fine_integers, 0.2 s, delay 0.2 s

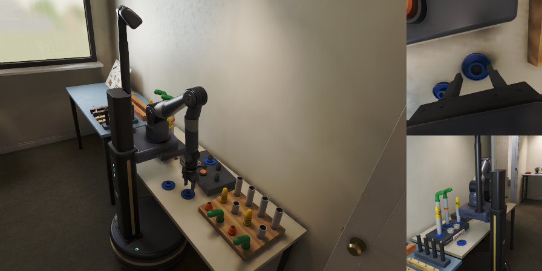R 102 -310 54, -1 1 -100, -1 -100 -1, 59. Base. Camera -613 -1268 1085, 55 67 -49, 80 -60 8
10227,-30992,5448,-31316,123,220,5907,0,0,0

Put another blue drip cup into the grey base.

9633,-31253,4710,-31322,-35,-31,5907,-5,-4,-2
